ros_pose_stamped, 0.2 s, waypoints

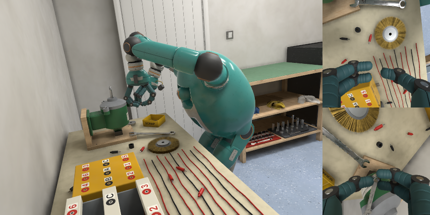R 424 129 979, 50 -4 -87, 75 53 41, 4, tips 0 -13 128, 12 8 131, -12 9 131. L 455 279 1019, 0 0 -100, -92 38 0, 14, tips 0 16 130, 12 -15 131, -12 -15 131. Base. Camera 638 1173 1282, -27 -92 -29, -94 32 -12
right_pose: {position: {x: 0.4242, y: 0.1285, z: 0.9789}, orientation: {x: 0.475, y: 0.841, z: 0.110, w: 0.234}}
right_gripper: {position: 0.0041}
right_thumb: {thumb_x: 0.0000, thumb_y: -0.0127, thumb_z: 0.1279}
right_index: {index_x: 0.0115, index_y: 0.0084, index_z: 0.1308}
right_middle: {middle_x: -0.0115, middle_y: 0.0087, middle_z: 0.1310}
left_pose: {position: {x: 0.4554, y: 0.2792, z: 1.0190}, orientation: {x: -0.556, y: 0.831, z: -0.001, w: 0.002}}
left_gripper: {position: 0.0137}
left_thumb: {thumb_x: 0.0000, thumb_y: 0.0160, thumb_z: 0.1298}
left_index: {index_x: 0.0115, index_y: -0.0145, index_z: 0.1308}
left_middle: {middle_x: -0.0115, middle_y: -0.0150, middle_z: 0.1309}
base: {forward: 0.0000, left: 0.0000, turn_left: 0.000}

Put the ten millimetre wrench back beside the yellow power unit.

right_pose: {position: {x: 0.4336, y: 0.1312, z: 0.9789}, orientation: {x: 0.492, y: 0.831, z: 0.101, w: 0.238}}
right_gripper: {position: 0.0000}
right_thumb: {thumb_x: 0.0000, thumb_y: -0.0037, thumb_z: 0.1233}
right_index: {index_x: 0.0115, index_y: 0.0046, index_z: 0.1288}
right_middle: {middle_x: -0.0115, middle_y: 0.0006, middle_z: 0.1256}
left_pose: {position: {x: 0.4562, y: 0.2797, z: 1.0184}, orientation: {x: -0.556, y: 0.831, z: -0.001, w: 0.001}}
left_gripper: {position: 0.0136}
left_thumb: {thumb_x: 0.0000, thumb_y: 0.0155, thumb_z: 0.1294}
left_index: {index_x: 0.0115, index_y: -0.0149, index_z: 0.1309}
left_middle: {middle_x: -0.0115, middle_y: -0.0147, middle_z: 0.1307}
base: {forward: 0.0000, left: 0.0001, turn_left: 0.000}
